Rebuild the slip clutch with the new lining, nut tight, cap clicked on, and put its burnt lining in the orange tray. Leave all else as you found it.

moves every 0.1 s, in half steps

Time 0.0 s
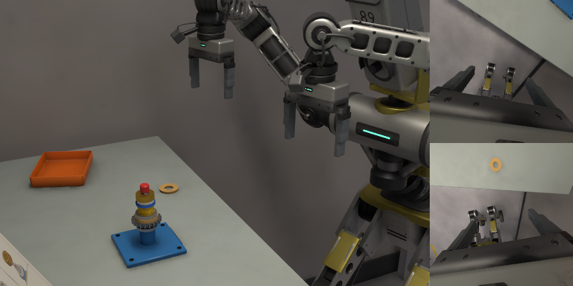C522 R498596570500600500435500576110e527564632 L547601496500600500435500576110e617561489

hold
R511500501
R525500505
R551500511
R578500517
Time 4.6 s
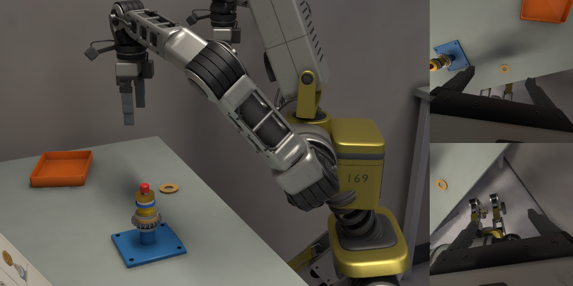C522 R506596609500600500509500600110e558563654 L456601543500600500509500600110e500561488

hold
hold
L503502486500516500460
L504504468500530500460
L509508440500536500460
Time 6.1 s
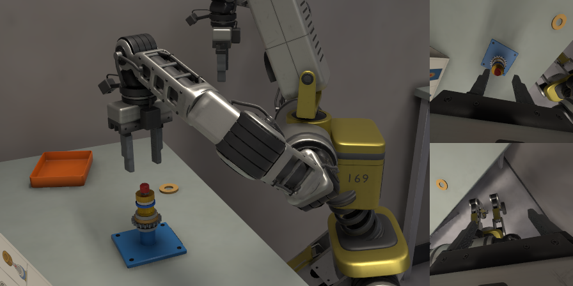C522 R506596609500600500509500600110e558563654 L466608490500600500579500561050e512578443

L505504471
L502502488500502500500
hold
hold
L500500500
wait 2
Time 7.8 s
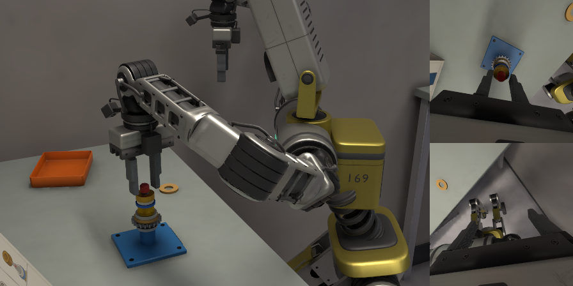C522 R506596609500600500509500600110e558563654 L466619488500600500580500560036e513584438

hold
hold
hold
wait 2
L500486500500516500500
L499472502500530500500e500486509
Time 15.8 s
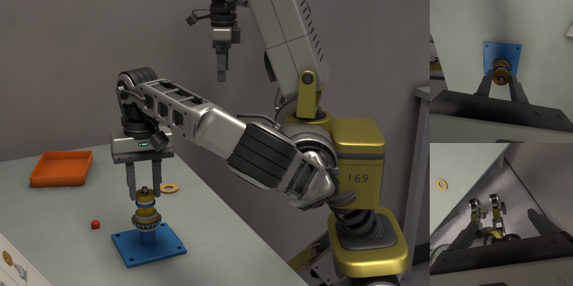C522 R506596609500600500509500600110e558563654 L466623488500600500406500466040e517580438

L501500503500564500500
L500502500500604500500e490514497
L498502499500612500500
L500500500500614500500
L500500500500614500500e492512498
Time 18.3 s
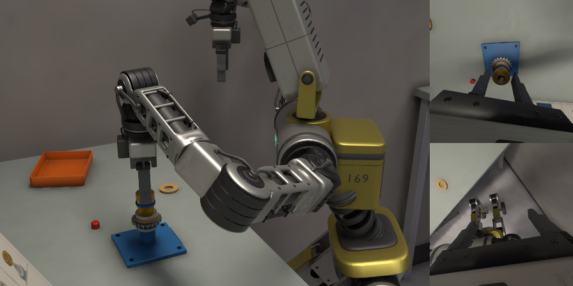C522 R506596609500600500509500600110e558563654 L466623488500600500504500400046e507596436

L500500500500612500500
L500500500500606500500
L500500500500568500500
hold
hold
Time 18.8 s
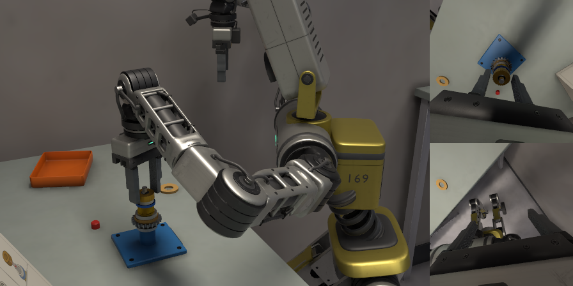C522 R506596609500600500509500600110e558563654 L466623488500600500437500422046e505598436

L499500502500500500500
hold
L500500500500492500460e505492499
L500500500500452500460e508490498
L502500501500412500465
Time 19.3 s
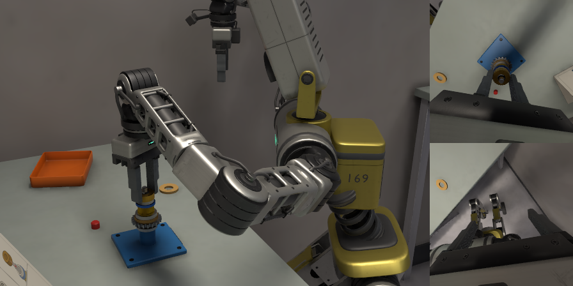C522 R506596609500600500509500600110e558563654 L466623488500600500449500414035e506597436

L502500501500392500500
L502500501500386500500e507488500
L502500501500386500500
L502500501500386500500
L502500501500386500500e507490500
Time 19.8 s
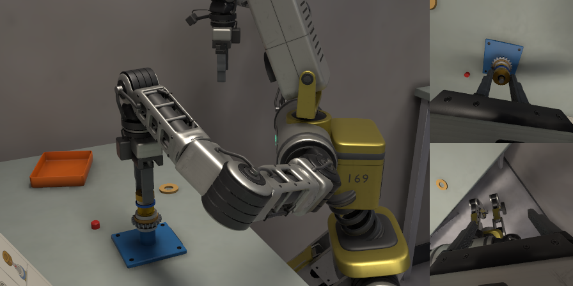C522 R506596609500600500509500600110e558563654 L466623488500600500538500407035e507595436

L502500501500386500500
L502500501500388500500
L502500501500388500500e507488500
L501500503500386500500
L501500503500386500500
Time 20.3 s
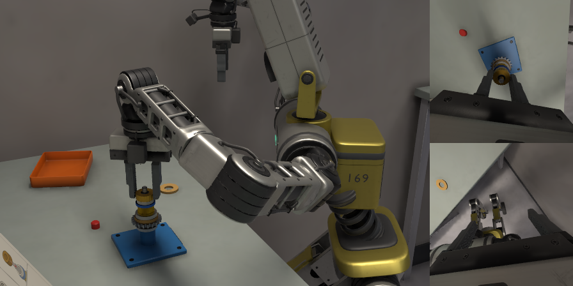C522 R506596609500600500509500600110e558563654 L466623488500600499600500497035e509592436

L501500503502388501500e509488500
L501500503502388501500
L501500503500386500500
L499500502500386500500e508486502
L499500502500388500500
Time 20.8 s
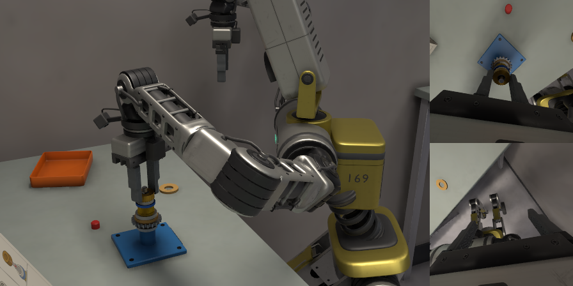C522 R506596609500600500509500600110e558563654 L466623488500600500553500585035e511589436

L499500502500388500500
L499500502500386500500e508486502
L500500500500386500500
L500500500500388500500
L500500500500388500500e510486503
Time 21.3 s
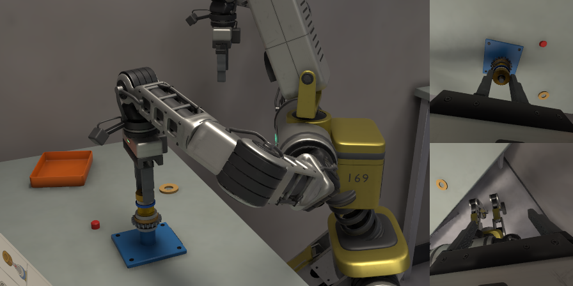C522 R506596609500600500509500600110e558563654 L466623488500600500454500589035e513586437

L500500500500386500500
L500500500500386500500
L500500500500386500500e510482506
L500500500500386500500
L500500500500388500500
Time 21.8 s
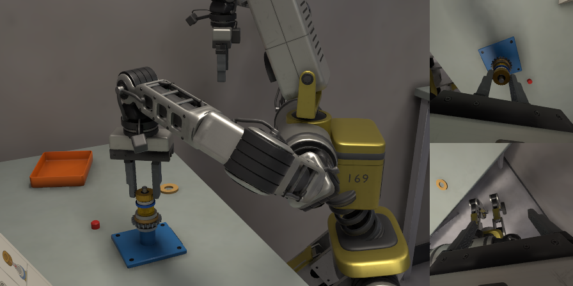C522 R506596609500600500509500600110e558563654 L466622488500600500400500504035e516582438

L500500500500402500511
L500500500500480500500e503494502
L500500500500564500500
L500498500500606500500
L500500500500612500500e490514497
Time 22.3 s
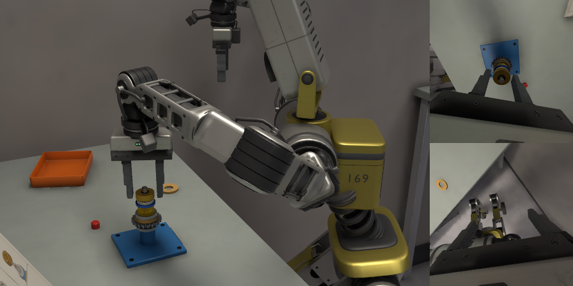C522 R506596609500600500509500600110e558563654 L466622488500600500400500507046e515582438

L500500500500612500500
L500500500499614502500
L500500500500614500500e490514497
L501500498500612500500
L500500500500612500500
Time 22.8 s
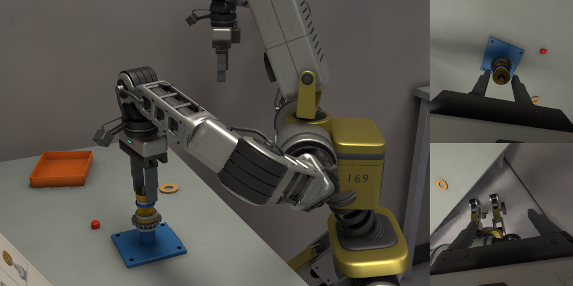C522 R506596609500600500509500600110e558563654 L466622488500600500456500590046e513586437

L500502500500614500500e492512498
L500500500500614500500
L500498500500612500500
L500500500500612500500e493508500
L500502500500614500500
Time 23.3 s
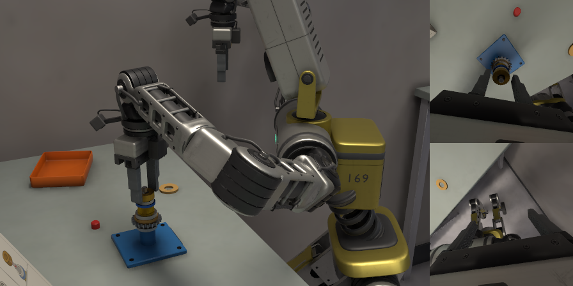C522 R506596609500600500509500600110e558563654 L466622488500600500556500583046e511589436

L500500500500614500500
L500500500500612500500e493508500
L500500500499612502500
L500500500499614502500
L500500500500614500500e492510502
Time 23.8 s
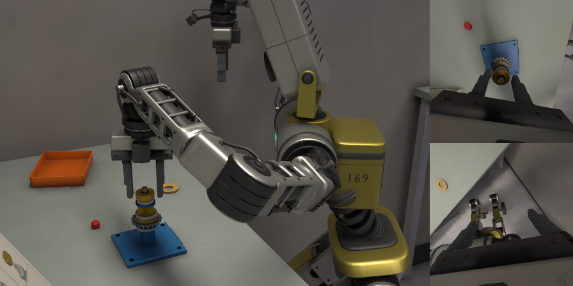C522 R506596609500600500509500600110e558563654 L466622488500600500600500493046e509593436

L500500500500612500500
L500500500500612500500e495506501
L500502500500614500500
L500500500500614500500
L500500500500614500500e495506501
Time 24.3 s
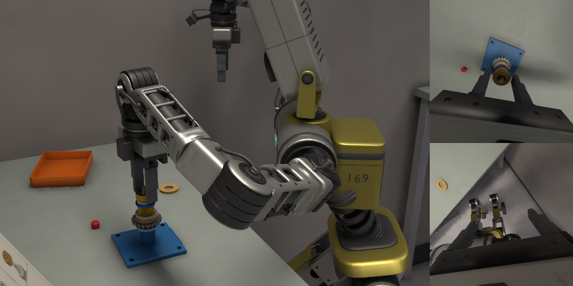C522 R506596609500600500509500600110e558563654 L466622488500600500544500410046e507595436

L500500500500612500500
L500500500500612500500e503496499
L500500500500614500500
L500500500500606500500
L500502500500566500500
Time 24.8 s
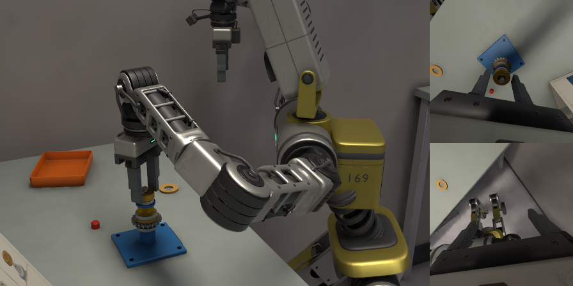C522 R506596609500600500509500600110e558563654 L466622488500600500453500412046e506596436

L500500500500524500500e503496499
hold
hold
L499500502502454501460
L499500502500408500460
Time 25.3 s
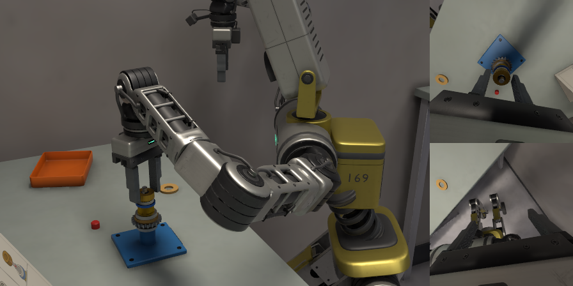C522 R506596609500600500509500600110e558563654 L466622488500600500447500415040e507596436

L500500500500388500460e507490500
L502500501500386500500
L502500501500386500500
L502500501500386500500e509488500
L502500501500386500500
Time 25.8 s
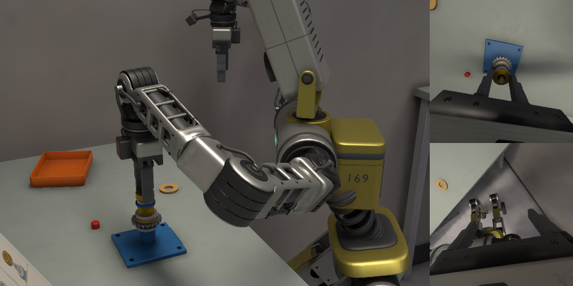C522 R506596609500600500509500600110e558563654 L466622488500600500547500412035e508593436

L502500501500388500500
L502500501501388498500e506486501
L502500501500386500500
L501500503500386500500
L501500503500388500500e508488502
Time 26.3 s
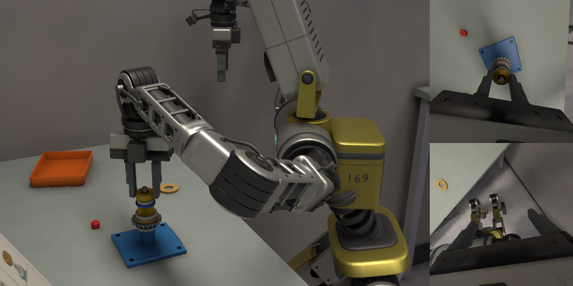C522 R506596609500600500509500600110e558563654 L466622488500600499600500496035e510590436

L501500503502388501500
L501500503502386501500
L501500503502386501500e508486502
L499500502500386500500
L499500502500388500500
